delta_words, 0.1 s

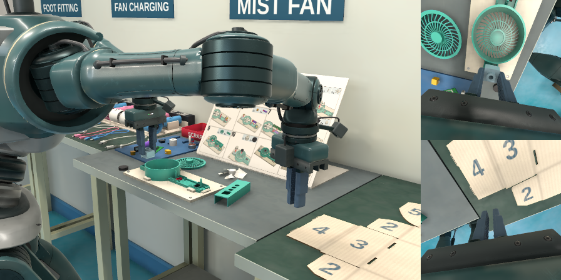R 165 354 827, 0 100 0, 52 0 -86, 10. L -181 383 1258, 1 100 0, -72 0 -70, 27. Base. Camera 452, 0 27 96, 100 0 0

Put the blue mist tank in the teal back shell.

R right 0 L right 1 down 5 away 1 close 27 B500500500
